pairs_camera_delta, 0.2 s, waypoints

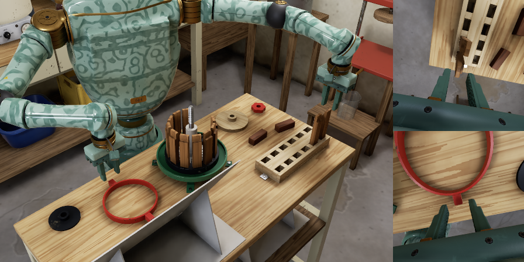R -262 127 1244, 1 79 61, -73 42 -54, 38. L 431 -88 1326, 0 79 61, -68 -45 58, 30. Base. Camera 921, -1 -79 -61

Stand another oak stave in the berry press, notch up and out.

R: position x=+0 y=+0 z=+0 | L: position x=+0 y=+19 z=+13 rotation rx=-0.1 ry=+0.3 rz=-0.4 | base forward=+0 left=+0 turn_left=+0.0
